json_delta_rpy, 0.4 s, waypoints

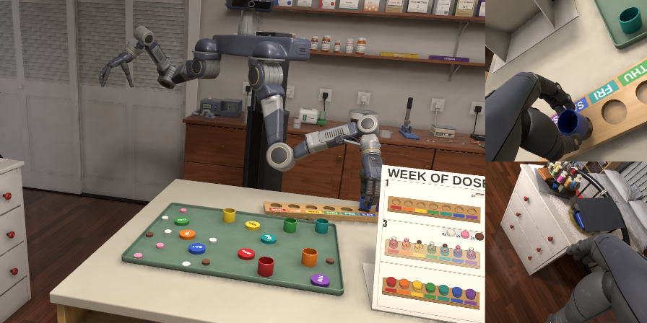R 420 -369 1101, 0 0 -100, 97 -26 0, 96, tips 15 -12 123, 21 106 124, 4 106 125, -13 107 122, -28 104 102. L -20 639 859, 0 0 -100, -52 -86 0, 28, tips 15 -24 124, 24 -67 126, 7 -67 125, -10 -43 56, -22 -42 51. Base. Camera 1013 1368 1290, -57 -77 -27, -81 58 7

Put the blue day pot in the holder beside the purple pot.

{"right": {"position": {"x": -0.1, "y": 0.0, "z": 0.1}, "thumb": {"thumb_x": 0.0, "thumb_y": 0.1, "thumb_z": 0.0}, "index": {"index_x": 0.0, "index_y": -0.1, "index_z": 0.0}, "ring": {"ring_x": 0.0, "ring_y": -0.1, "ring_z": 0.0}}, "left": {"position": {"x": -0.9, "y": -1.9, "z": -6.4}, "rotation": {"roll": 0.1, "pitch": 0.1, "yaw": 0.1}, "grip": 0.14, "thumb": {"thumb_x": 1.6, "thumb_y": -16.9, "thumb_z": -4.1}, "index": {"index_x": -1.8, "index_y": 8.4, "index_z": -2.4}, "middle": {"middle_x": -0.4, "middle_y": 7.6, "middle_z": -2.8}, "ring": {"ring_x": -0.3, "ring_y": 0.6, "ring_z": 0.3}, "little": {"little_x": 0.5, "little_y": 0.4, "little_z": 0.3}}}
